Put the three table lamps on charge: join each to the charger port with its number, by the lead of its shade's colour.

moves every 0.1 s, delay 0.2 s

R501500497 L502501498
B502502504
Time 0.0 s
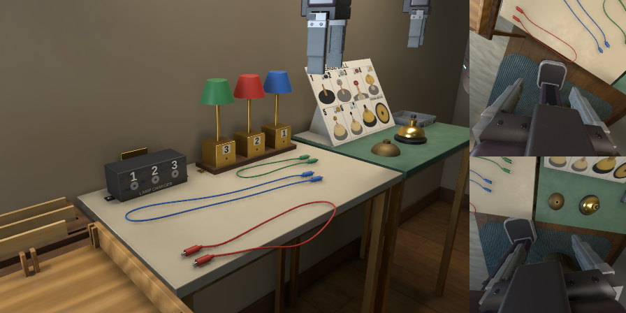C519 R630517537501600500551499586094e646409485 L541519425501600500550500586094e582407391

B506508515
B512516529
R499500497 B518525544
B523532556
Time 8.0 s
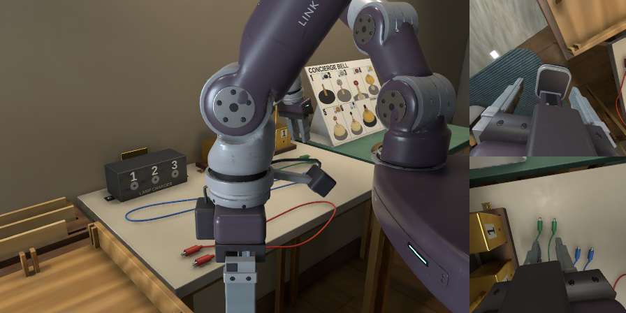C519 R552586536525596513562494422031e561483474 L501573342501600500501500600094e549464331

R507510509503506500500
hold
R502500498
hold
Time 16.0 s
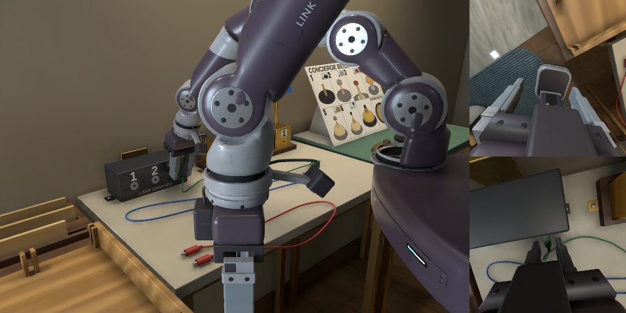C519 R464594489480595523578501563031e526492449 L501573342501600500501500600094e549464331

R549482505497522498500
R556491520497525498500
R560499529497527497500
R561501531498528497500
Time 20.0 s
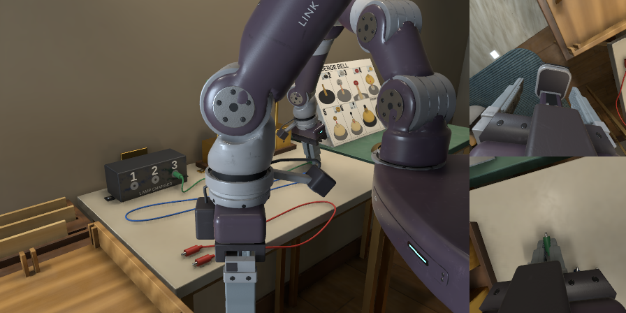C519 R561600529524595519561500421012e564489477 L501573343501600500501500600094e549464331

R472469483491477500500
R465481480489472500500
R460492478488468500500
R459498477488467501500
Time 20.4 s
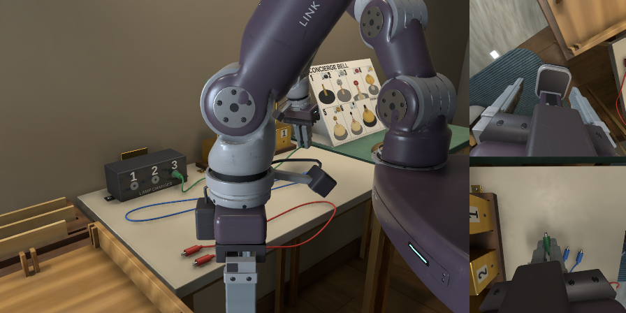C519 R551587525520597516580494440012e563479469 L501573342501600500501500600094e549464331

R458501477490466503500
R458503477493465505500
R458505477496465507500
R458508478500465508500
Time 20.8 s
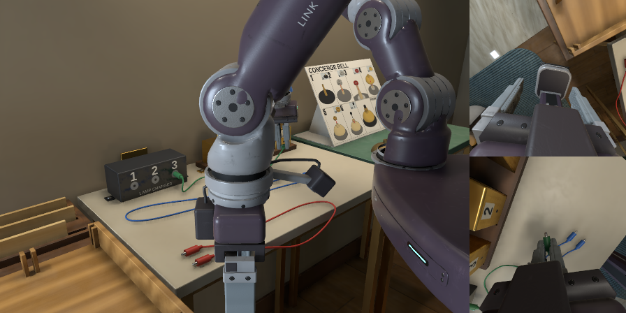C519 R533586516512599510598489485012e557478466 L501573343501600500501500600094e549464331

R457513480505464510500
R457516482509465510500
R461517487511469509500
R465515495511475508500
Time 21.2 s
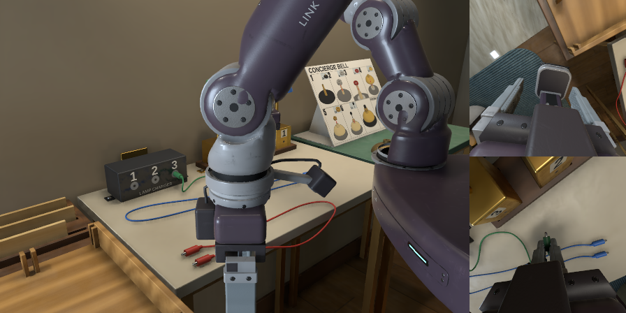C519 R515590509496599514594499535012e551478462 L501573342501600500501500600094e549464331

R474512506508482506500
R483508513505490503500
R492504511503495502500
hold
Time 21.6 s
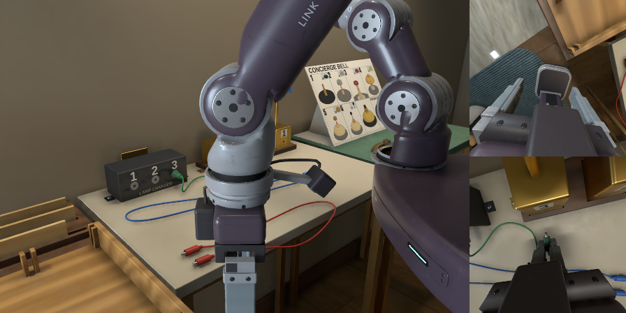C519 R502596509481596523578501562012e545483461 L501573342501600500501500600094e549464331

hold
hold
hold
hold
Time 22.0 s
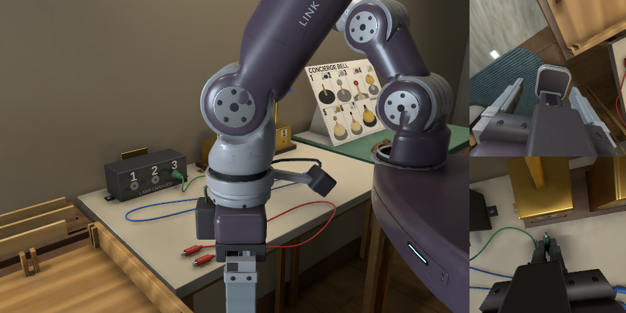C519 R501596511479595524576501565012e544484463 L501573343501600500501500600094e550464331

R501500505
R501500511
R499500512
R497499509
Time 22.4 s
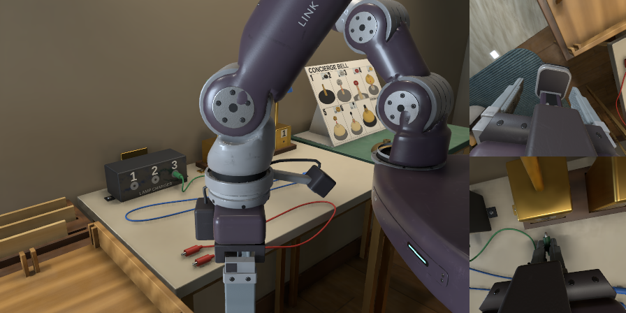C519 R501597513479595524577501564012e544485463 L501573342501600500501500600094e549464331

R496499506
R496499505
R496499506
R495500506
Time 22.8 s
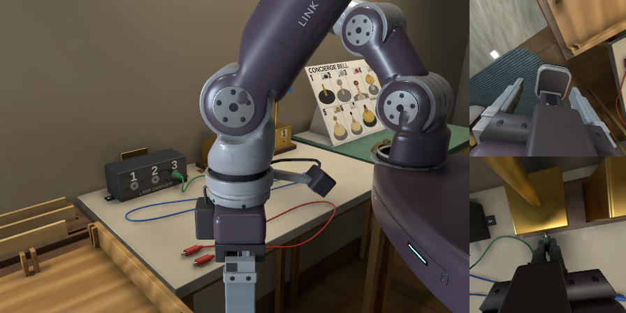C519 R499596517479595524577501564012e544487466 L501573343501600500501500600094e549464331

R493499508
R492499510
R493499509
R495499507
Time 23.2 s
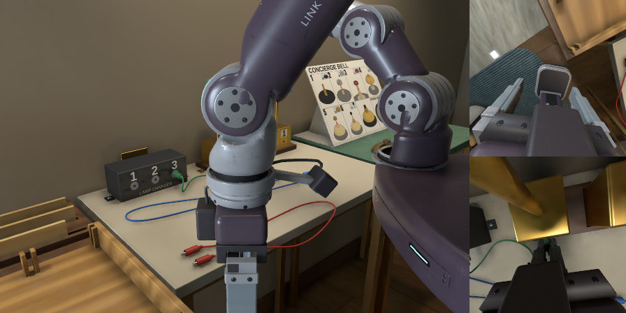C519 R497596519481596522577500564012e543488467 L502573342501600500501500600094e549464331

hold
hold
R499499501
R502500498
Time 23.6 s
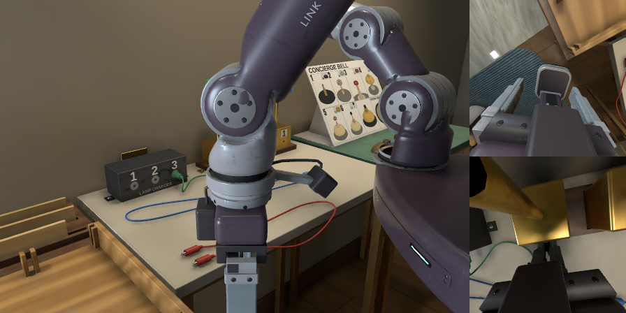C519 R497596520481596522576500564012e542490468 L502573342501600500501500600094e549464331

R503500497
hold
hold
R503499497500500500519
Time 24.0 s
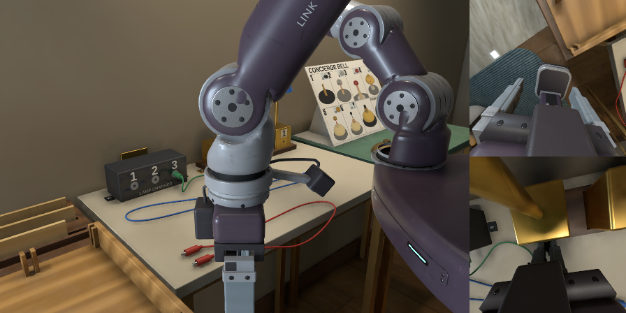C519 R497597520479595524576501564012e543488467 L501573343501600500501500600094e549464331

hold
hold
hold
R502499498500501500500
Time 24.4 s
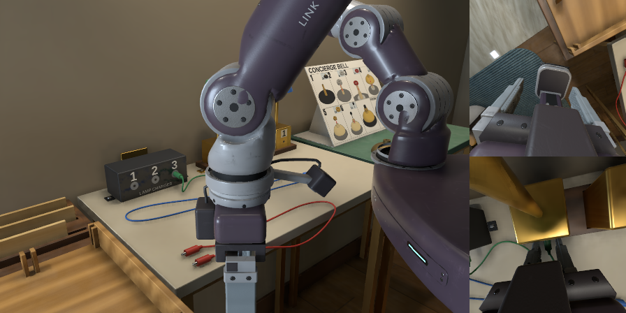C519 R497596519479595524576501564031e543488467 L501573343501600500500500600094e550464331

R506492493500503500500
R512483487499507500500
R522477483498514500500
R529477483496521499500
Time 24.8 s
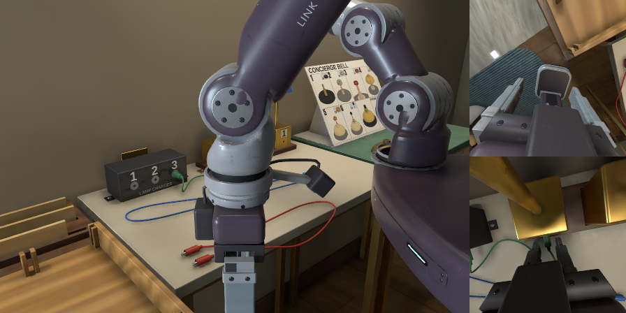C519 R498594518480595524578501562031e544487466 L501573342501600500501500600094e549464331

R533483486495528499500
R534490491496532499500
R535496495497534498500
R535499498497535498500
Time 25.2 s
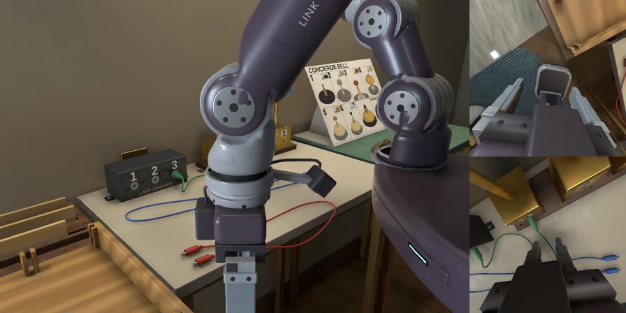C519 R510586512488596524594503534031e550477459 L501573342501600500501500600094e549464331

R534500498498535498500
R534500498499535498500
R534500498500536498500
R534501497501536498500
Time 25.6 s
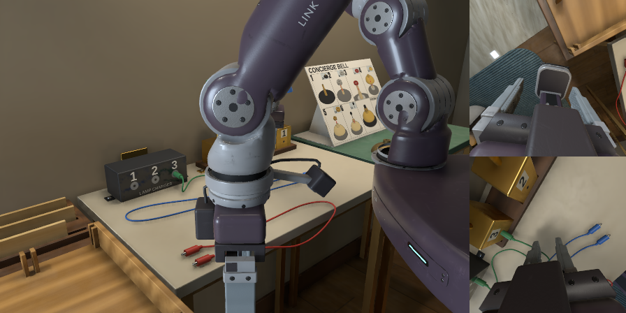C519 R523585511502597523599502485031e554475458 L501573343501600500501500600094e549464331

R535502497502535497500
R537505496502534496500
R538509496503532496500
R538514495503529497500
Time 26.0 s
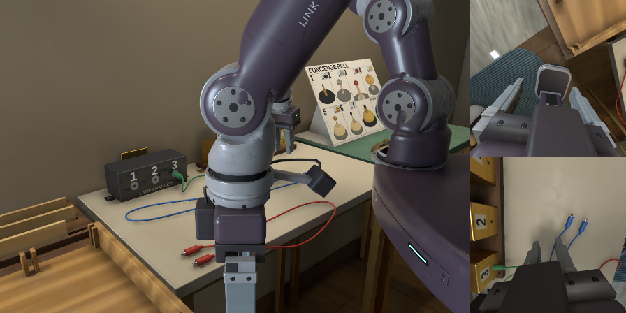C519 R537586510516597520579500439031e556475458 L501573342501600500501500600094e549464331

R533516494503521497500e494516521 Le491506507
R525516494502513498500
R515510496502506499500
R506504498501502499500
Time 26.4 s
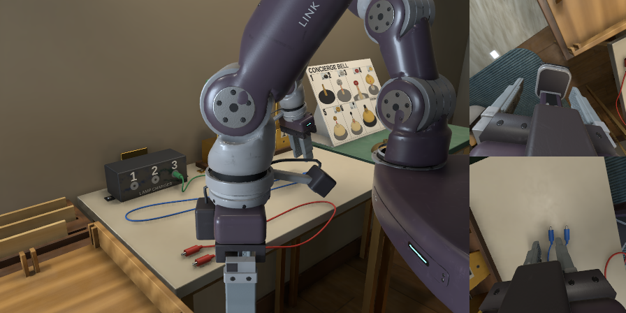C519 R550591508526595515552499415031e559477462 L501573343501600500501500600094e549464331

hold
hold
R500511498500503500500
R499522498500506501500
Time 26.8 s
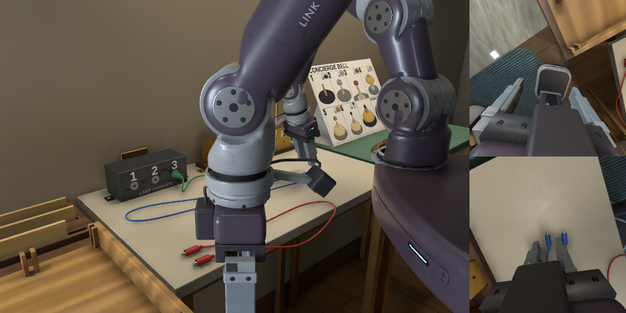C519 R552593508528595515549499413031e559478463 L501573342501600500501500600094e550464331

R500526498
R501523498501502500500
R501513498
hold
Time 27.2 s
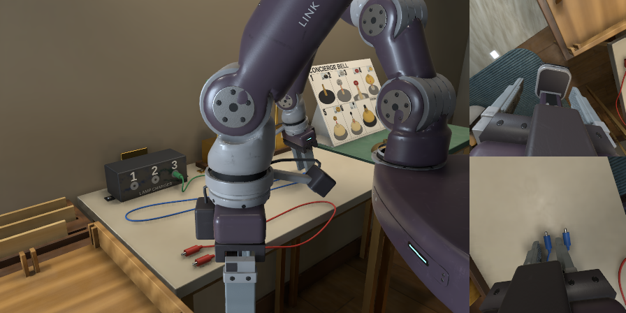C519 R552601508528595513544499410031e556483467 L501573343501600500501500600094e550464331

R502500499
hold
hold
hold
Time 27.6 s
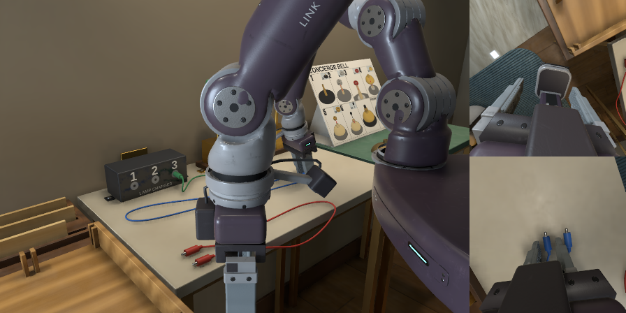C519 R552604507528595513544500410031e555486468 L501573342501600500501500600094e550464331

R501500498500500500469
hold
hold
hold
R501493498500499500500
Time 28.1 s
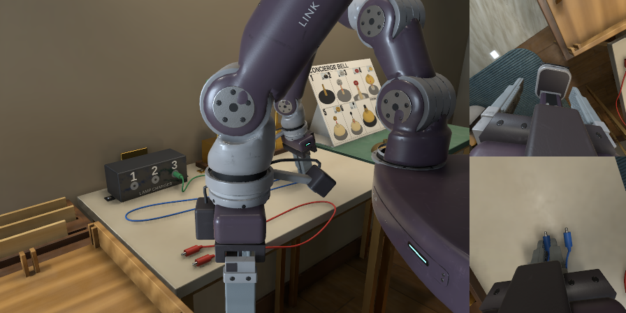C519 R551604507528595513544499410012e555486468 L501573342501600500501500600094e550464331

R498481496500497501500
R491469493499493501500
R483461489497489501500
R470464483496483501500
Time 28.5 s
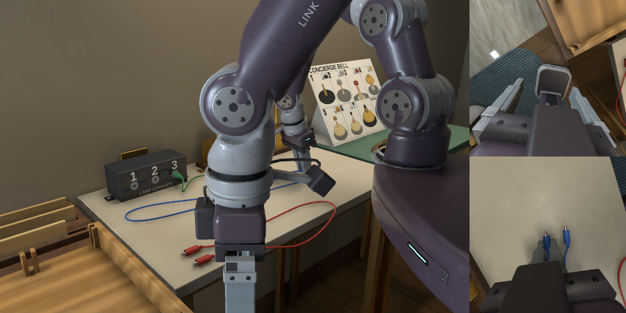C519 R550598507527595514547500412012e556483466 L501573343501600500501500600094e550464331

R456477476496477502500
R445489471496473503500
R440497468496471503500
R439500468497470503500
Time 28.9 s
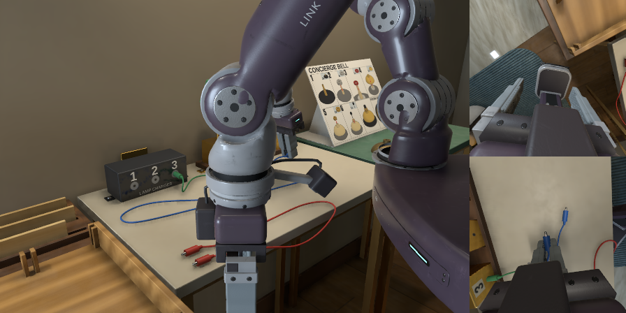C519 R535586500521596516569497428012e555474456 L501573342501600500501500600094e550464331

R438501467498470503500
R438500467499471503500
R438501467500470503500
R439501467501470503500
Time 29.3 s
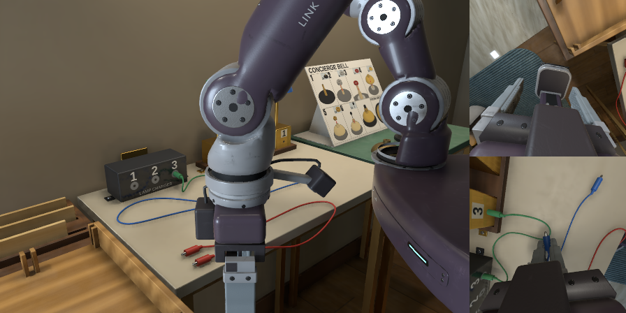C519 R509585488510597520593498463012e545475448 L501573343501600500501500600094e550464331

R438500467501470503500
R439501467501470502500
R439504467502470502500
R439509467503471502500
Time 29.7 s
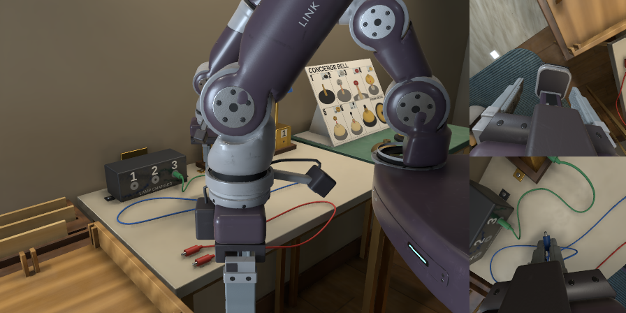C519 R483585475499597523600500504012e535479441 L501573342501600500501500600094e550464331

R440514467503471503500
R445519472503473503500
R453521481503477502500
R464518494503482502500
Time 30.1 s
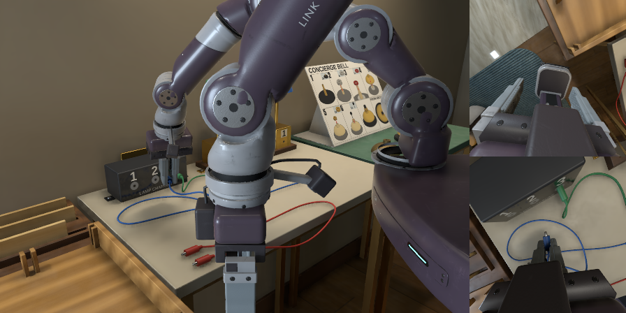C519 R457590463488596524590501544012e523488434 L501573342501600500501500600094e550464331

R477513507502488502500
R489507512502493502500
R497503507
hold
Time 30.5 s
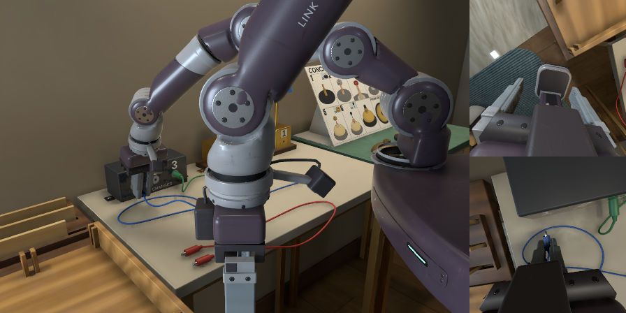C519 R443596463481595523578500563012e515501433 L501573343501600500501500600094e550464331

hold
R503500499
R503500502
R504500507
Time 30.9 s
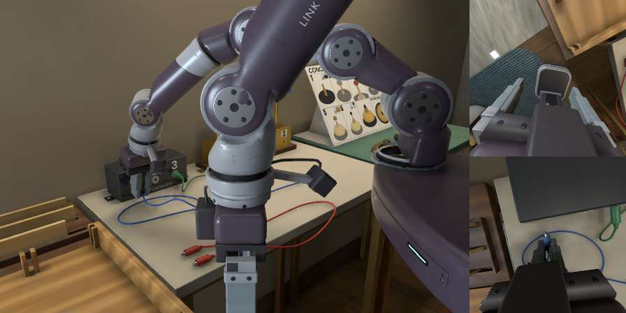C519 R442596464480595524576500564012e514502434 L501573342501600500501500600094e550464331

R503500510
R501500509
R499500506
R498499504
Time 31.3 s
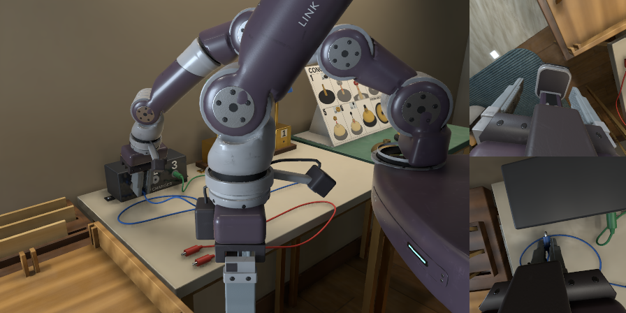C519 R443597468480595523577500564012e515502436 L501573342501600500501500600094e550464331

R498498505
R498498506
R496497507
R494496510
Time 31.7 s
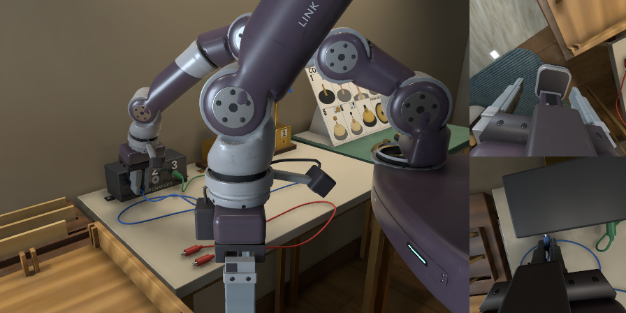C519 R441597470480595523576500564012e514504437 L501573342501600500501500600094e550464331

R494495510
R495496508
hold
hold
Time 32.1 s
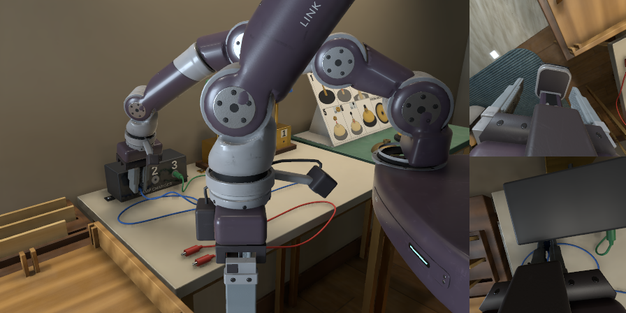C519 R440596471482596522576499565012e513508439 L501573342501600500501500600094e550464331

hold
R501498502
R504499498
R505499497
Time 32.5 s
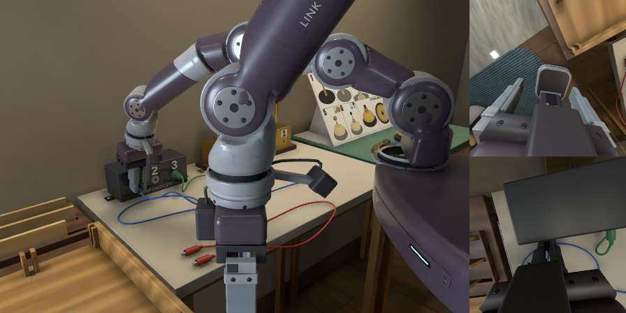C519 R440596471482596522576500564012e512508439 L501573342501600500501500600094e550464331

R505499497
hold
L502501497
R505499497500501499519
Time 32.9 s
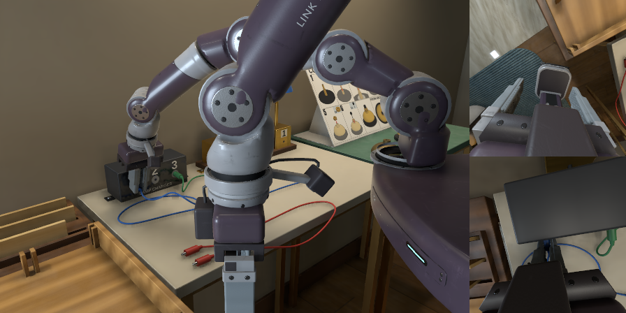C519 R440597471480595523576500564012e513506438 L501573343501600500500500600094e550464331

hold
hold
hold
R505499497500500500500
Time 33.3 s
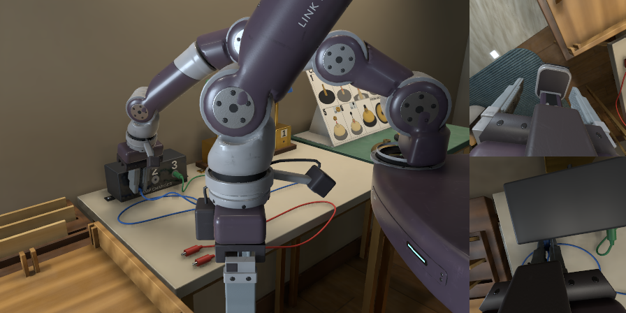C519 R440597471480595523577500564012e513506438 L501573343501600500500500600094e550464331

hold
R504499498
R508492494500503500500
R515483489499507500500
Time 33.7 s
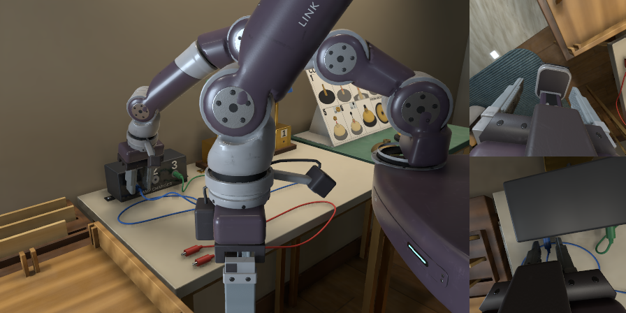C519 R440596471480595523577500564031e513506438 L501573342501600500501500600094e550464331

R526475486499512500500
R538474488498516500500
R550481499497522500500
R559491511497526499500
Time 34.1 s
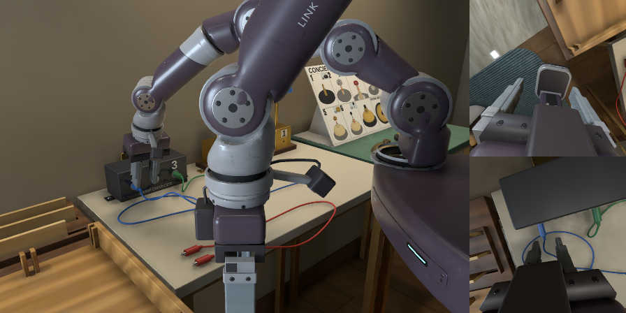C519 R447589467483596524584502555031e517498436 L501573343501600500501500600094e550464331

R563498518498528499500
R564500521498529499500
R565501522498529499500
R566500522499529499500
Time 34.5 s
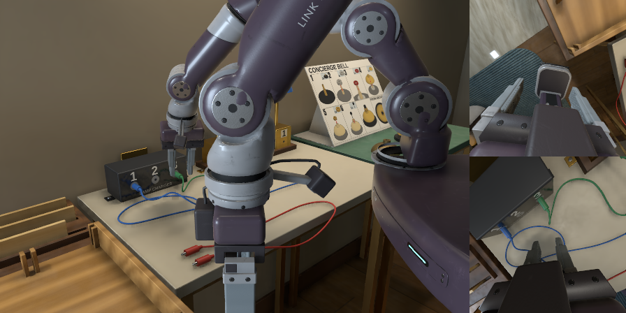C519 R470585471491596525598504521031e528484437 L501573342501600500501500600094e550464331

R565500521500529499500
R565500521500529499500
R565500521499529498500
R566500520499529498500e512498525 Le491506507
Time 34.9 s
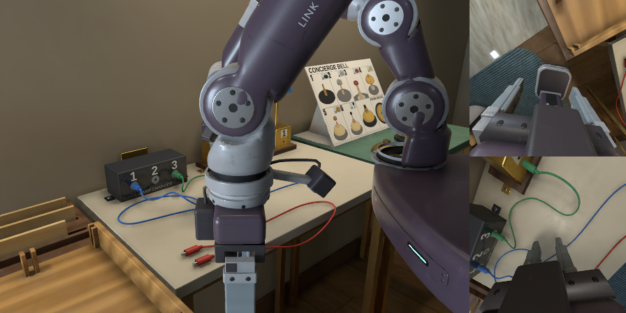C519 R496585480501597524598504481031e539477441 L501573342501600500501500600094e550464331

R565501520500529497500
R565501520501529496500
R566501520501529496500
R565503519501528496500
